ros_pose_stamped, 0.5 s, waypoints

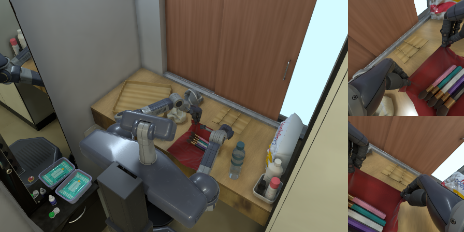R 628 -9 880, 25 17 -95, 97 0 25, 0, tips 16 52 122, 23 51 126, 4 49 126, -12 47 121, -28 49 109. L 638 168 873, -5 -17 -98, -95 31 -1, 0, tips 14 -41 126, 17 -53 126, 4 -48 126, -13 -47 122, -28 -49 109. Base. Camera -453 -498 2235, 55 43 -72, 60 -80 -1
right_pose: {position: {x: 0.6276, y: -0.0091, z: 0.8801}, orientation: {x: 0.691, y: 0.706, z: 0.151, w: 0.029}}
right_gripper: {position: 0.0000}
right_thumb: {thumb_x: 0.0160, thumb_y: 0.0517, thumb_z: 0.1216}
right_index: {index_x: 0.0232, index_y: 0.0507, index_z: 0.1258}
right_middle: {middle_x: 0.0041, middle_y: 0.0485, middle_z: 0.1259}
right_ring: {ring_x: -0.0124, ring_y: 0.0467, ring_z: 0.1211}
right_little: {little_x: -0.0280, little_y: 0.0491, little_z: 0.1094}
left_pose: {position: {x: 0.6382, y: 0.1679, z: 0.8734}, orientation: {x: 0.585, y: -0.806, z: 0.055, w: 0.071}}
left_gripper: {position: 0.0000}
left_thumb: {thumb_x: 0.0145, thumb_y: -0.0411, thumb_z: 0.1259}
left_index: {index_x: 0.0168, index_y: -0.0532, index_z: 0.1261}
left_middle: {middle_x: 0.0042, middle_y: -0.0483, middle_z: 0.1259}
left_ring: {ring_x: -0.0127, ring_y: -0.0473, ring_z: 0.1217}
left_little: {little_x: -0.0276, little_y: -0.0486, little_z: 0.1094}
base: {forward: 0.0000, left: 0.0000, turn_left: 0.000}

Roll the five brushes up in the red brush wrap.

right_pose: {position: {x: 0.6123, y: -0.0100, z: 0.8872}, orientation: {x: 0.686, y: 0.706, z: 0.172, w: 0.045}}
right_thumb: {thumb_x: 0.0177, thumb_y: 0.0640, thumb_z: 0.1156}
right_index: {index_x: 0.0196, index_y: 0.0368, index_z: 0.1201}
right_middle: {middle_x: 0.0043, middle_y: 0.0400, middle_z: 0.1218}
right_ring: {ring_x: -0.0124, ring_y: 0.0471, ring_z: 0.1211}
right_little: {little_x: -0.0277, little_y: 0.0494, little_z: 0.1094}
left_pose: {position: {x: 0.6221, y: 0.1711, z: 0.8825}, orientation: {x: 0.581, y: -0.808, z: 0.090, w: 0.049}}
left_thumb: {thumb_x: 0.0178, thumb_y: -0.0689, thumb_z: 0.1152}
left_index: {index_x: 0.0198, index_y: -0.0350, index_z: 0.1192}
left_middle: {middle_x: 0.0049, middle_y: -0.0414, middle_z: 0.1226}
left_ring: {ring_x: -0.0127, ring_y: -0.0472, ring_z: 0.1217}
left_little: {little_x: -0.0280, little_y: -0.0491, little_z: 0.1093}
